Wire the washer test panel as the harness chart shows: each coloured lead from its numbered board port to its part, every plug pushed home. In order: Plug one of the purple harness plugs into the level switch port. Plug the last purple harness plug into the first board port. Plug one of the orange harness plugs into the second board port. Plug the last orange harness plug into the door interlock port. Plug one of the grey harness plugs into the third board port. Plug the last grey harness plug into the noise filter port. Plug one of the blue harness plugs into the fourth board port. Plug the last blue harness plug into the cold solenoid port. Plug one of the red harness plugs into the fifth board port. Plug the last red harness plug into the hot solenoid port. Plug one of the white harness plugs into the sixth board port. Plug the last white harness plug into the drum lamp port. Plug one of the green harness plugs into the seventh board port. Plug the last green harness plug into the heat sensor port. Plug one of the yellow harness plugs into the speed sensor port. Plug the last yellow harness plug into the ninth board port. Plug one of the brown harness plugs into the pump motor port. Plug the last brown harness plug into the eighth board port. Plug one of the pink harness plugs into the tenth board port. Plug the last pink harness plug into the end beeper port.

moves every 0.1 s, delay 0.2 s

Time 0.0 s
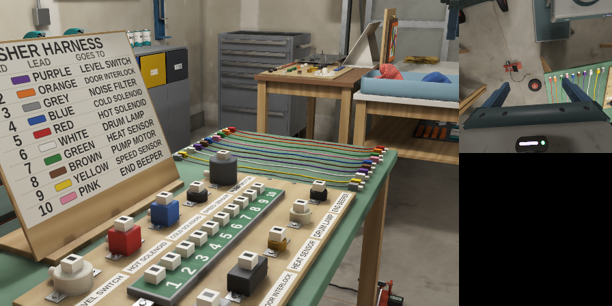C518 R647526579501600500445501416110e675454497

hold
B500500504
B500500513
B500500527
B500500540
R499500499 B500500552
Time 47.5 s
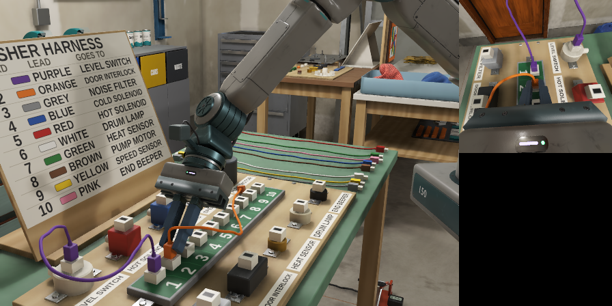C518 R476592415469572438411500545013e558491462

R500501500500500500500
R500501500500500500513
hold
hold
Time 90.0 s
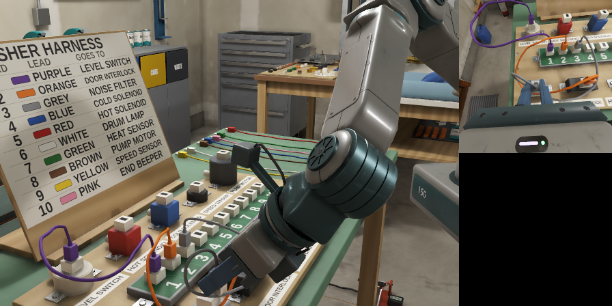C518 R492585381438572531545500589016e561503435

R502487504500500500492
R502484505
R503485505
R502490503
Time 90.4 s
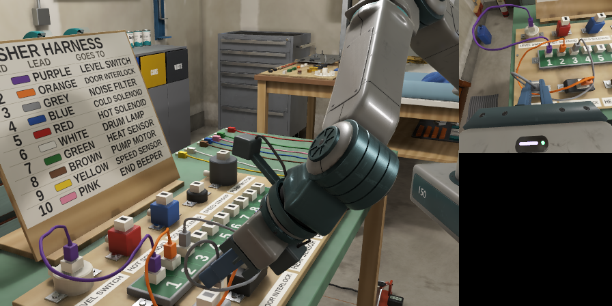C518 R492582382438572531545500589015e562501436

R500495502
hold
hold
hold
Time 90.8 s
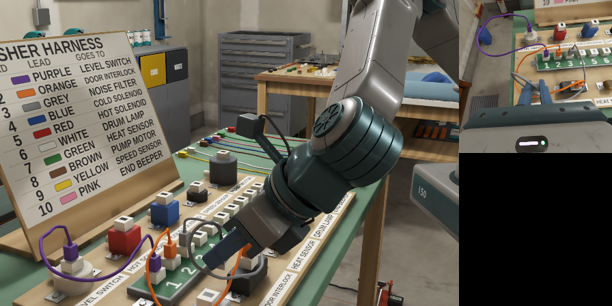C518 R493577383438572531545500589015e563498438

R500498500
R500495500
R501490500
R501487502500499499500
R502482505501497498500
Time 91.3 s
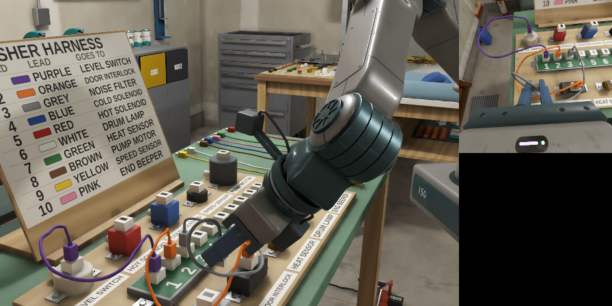C518 R493575383438572531545500589015e563497438

R504479509502496497500
R507476513503493496500
R509474517504491494500
R511474522504489492500
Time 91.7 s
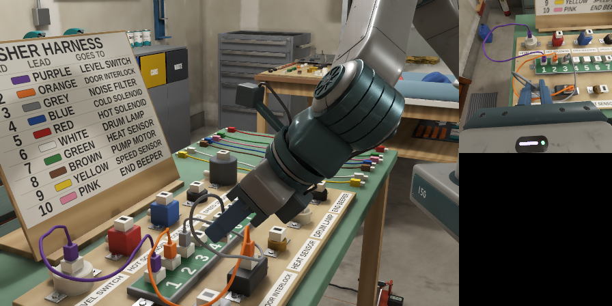C518 R495567386439574529539496592015e566491444

R513475526505487491500
R514476529506485491500
R515477530506484490500e515476536
R515479530506485490500e515479535
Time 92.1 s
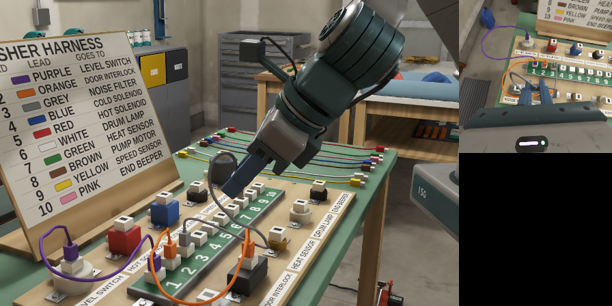C518 R500556397443579524520485597015e571479457

R515481531506485489500
R515487533506485489500
R515494535505485489500
R515504538504486488500
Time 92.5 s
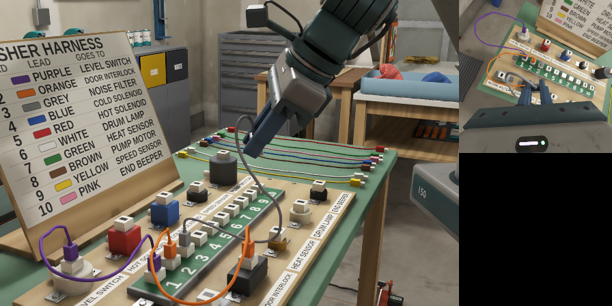C518 R506548410450585519494475597015e579471471

R515511539504486488500
R515518542504486487500
R515522543504486487500
R515525544503486487500
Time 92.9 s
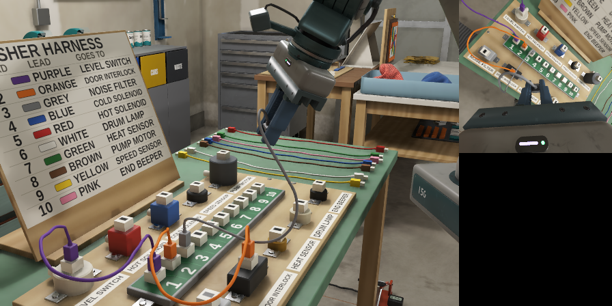C518 R513552427462591515470472591015e585466483

R515526544503486487500
R515526545503486486500e498506530
R515526545504486486500e495508531
R515526545504486487500
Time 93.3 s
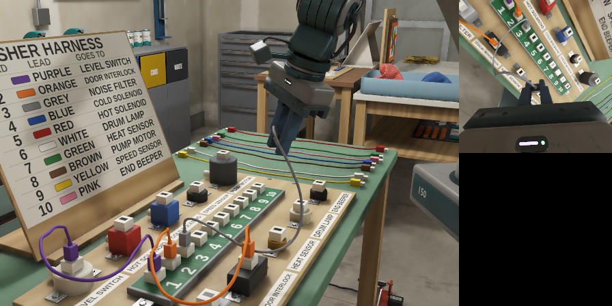C518 R519563446477596514447476581015e587467495

R515525544503486487500
R515525545503486487500
R515525545504487487500
R515525544504487488500
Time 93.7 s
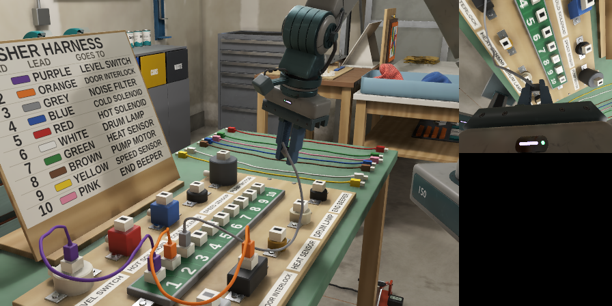C518 R525574465492598516427484567015e585471507

R514525542503487488500
R512524537503489489500
R510524531503491491500
R508523522502493494500
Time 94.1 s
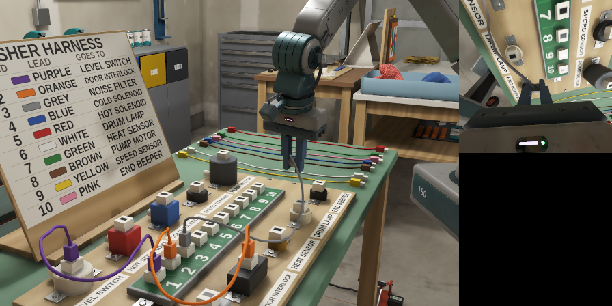C518 R531585483506598520415495552015e582477517

R505523515501495496500
R502521509501497498500e489514509
R501519503
R501515501
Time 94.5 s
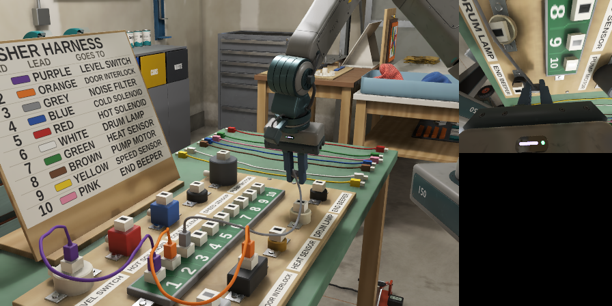C518 R533595490511597523410500544015e578483522

R500511500500500500500
R500508500
R500505500
R500502500
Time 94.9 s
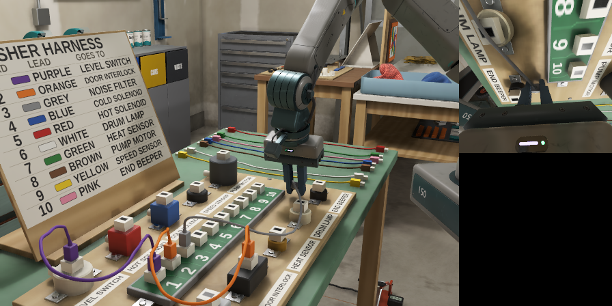C518 R533600490511597524410500544015e575486522

R500500500500500500510
R500500500500500500505
hold
R500499499503500498500
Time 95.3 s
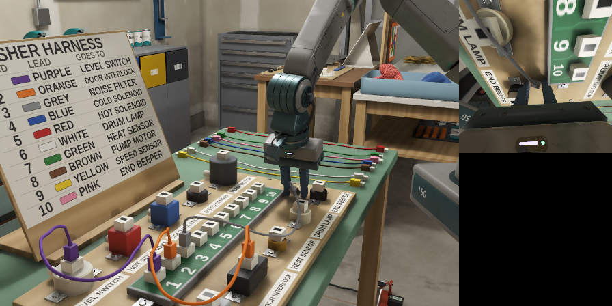C518 R533601490511597524410500544021e574486522

R499499499507500496500
R499499498511500494500
R499499498515500493500
R499498497517500492500
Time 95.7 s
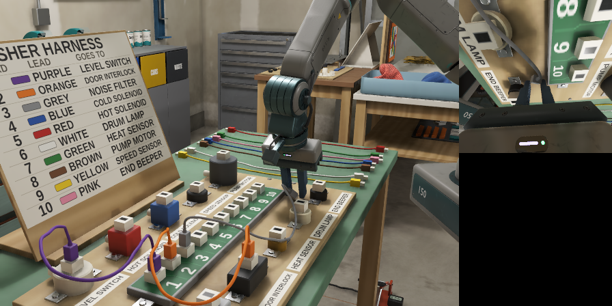C518 R533601490516593532410500544020e570487518

R499498497517500491500
R499497497517500491500
R498497497516499492500
R498498497513499494500
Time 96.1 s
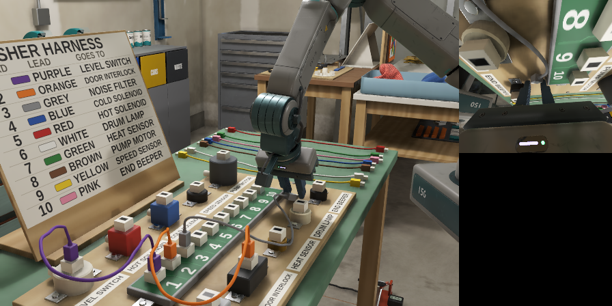C518 R533600489527580553411500545020e559493506

R499498499510500496500
R500499500505500497500
hold
R500500500500500500500
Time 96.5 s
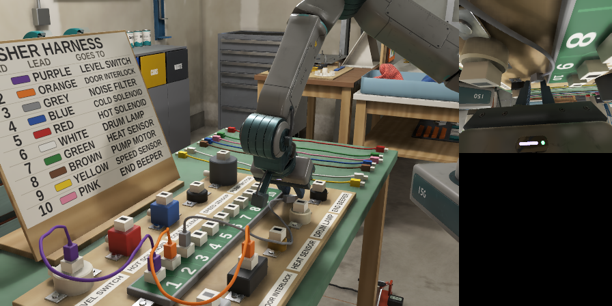C518 R532599488532569564410500544020e554497499

hold
hold
hold
hold
